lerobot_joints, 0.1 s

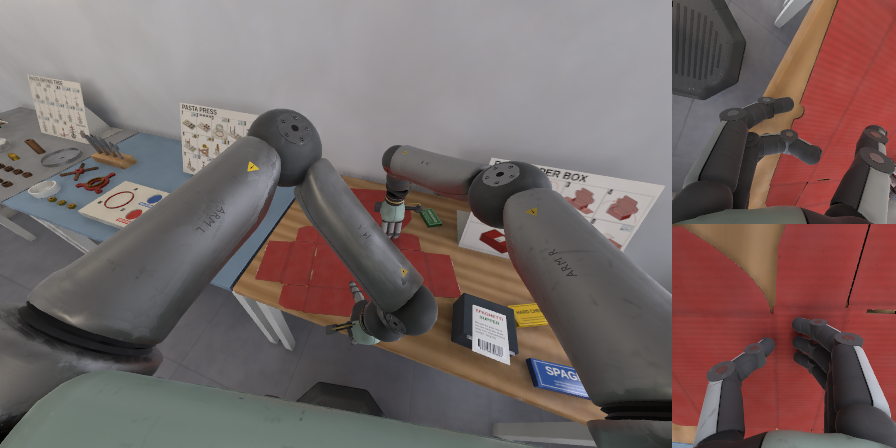R joints 91 -1 -128 42 -63 28 -48, 676 -95 21, 0 0 -100, -99 -13 0, 20, tips 0 -20 145, 23 18 147, 0 18 147, -23 18 147. L joints 101 -15 -120 117 -72 -10 56, 338 -17 21, 25 16 -96, 92 26 28, 60, tips 0 99 130, 23 1 140, 0 22 97, -23 1 140. Torso joints 696. Base. Camera 129 12 641, 66 9 -74, 14 -99 0
{"right_j1.pos": 91.1, "right_j2.pos": -1.0, "right_j3.pos": -127.6, "right_j4.pos": 42.0, "right_j5.pos": -63.4, "right_j6.pos": 27.6, "right_j7.pos": -48.2, "right_grip.pos": 16, "right_thumb_x.pos": 0.0, "right_thumb_y.pos": -20.1, "right_thumb_z.pos": 144.8, "right_index_x.pos": 23.0, "right_index_y.pos": 18.2, "right_index_z.pos": 146.6, "right_middle_x.pos": 0.0, "right_middle_y.pos": 17.8, "right_middle_z.pos": 146.6, "right_ring_x.pos": -23.0, "right_ring_y.pos": 18.1, "right_ring_z.pos": 146.5, "left_j1.pos": 101.4, "left_j2.pos": -15.2, "left_j3.pos": -120.4, "left_j4.pos": 116.7, "left_j5.pos": -71.7, "left_j6.pos": -9.6, "left_j7.pos": 56.0, "left_grip.pos": 47, "left_thumb_x.pos": 0.0, "left_thumb_y.pos": 98.9, "left_thumb_z.pos": 130.1, "left_index_x.pos": 23.0, "left_index_y.pos": 0.9, "left_index_z.pos": 140.1, "left_middle_x.pos": 0.0, "left_middle_y.pos": 21.6, "left_middle_z.pos": 97.5, "left_ring_x.pos": -23.0, "left_ring_y.pos": 1.1, "left_ring_z.pos": 140.4, "t1.pos": 696.0, "forward.pos": 0.0, "left.pos": 0.0, "turn_left.pos": 0.0}

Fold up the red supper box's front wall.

{"right_j1.pos": 89.6, "right_j2.pos": -1.1, "right_j3.pos": -128.1, "right_j4.pos": 41.7, "right_j5.pos": -62.5, "right_j6.pos": 26.8, "right_j7.pos": -48.1, "right_grip.pos": 28, "right_thumb_x.pos": 0.0, "right_thumb_y.pos": -23.9, "right_thumb_z.pos": 145.9, "right_index_x.pos": 23.0, "right_index_y.pos": 25.2, "right_index_z.pos": 149.3, "right_middle_x.pos": 0.0, "right_middle_y.pos": 29.7, "right_middle_z.pos": 149.6, "right_ring_x.pos": -23.0, "right_ring_y.pos": 31.0, "right_ring_z.pos": 150.4, "left_j1.pos": 100.9, "left_j2.pos": -15.2, "left_j3.pos": -121.0, "left_j4.pos": 116.2, "left_j5.pos": -71.4, "left_j6.pos": -10.0, "left_j7.pos": 55.6, "left_grip.pos": 47, "left_thumb_x.pos": 0.0, "left_thumb_y.pos": 98.7, "left_thumb_z.pos": 130.5, "left_index_x.pos": 23.0, "left_index_y.pos": 0.8, "left_index_z.pos": 140.0, "left_middle_x.pos": 0.0, "left_middle_y.pos": 21.5, "left_middle_z.pos": 97.4, "left_ring_x.pos": -23.0, "left_ring_y.pos": 1.4, "left_ring_z.pos": 140.2, "t1.pos": 694.8, "forward.pos": 0.2, "left.pos": 0.1, "turn_left.pos": 0.0}
